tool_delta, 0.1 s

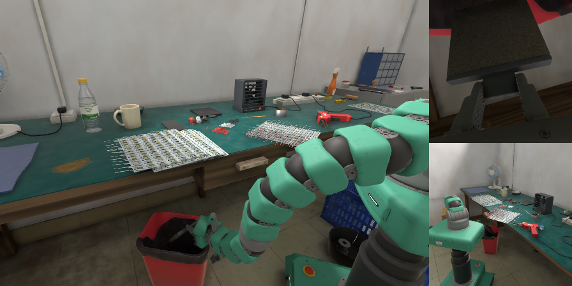R -75 651 641, -65 29 70, -73 1 -68, 39. Camera 1067, 1 40 92, 100 -2 0

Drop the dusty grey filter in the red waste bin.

R517496526504519502461
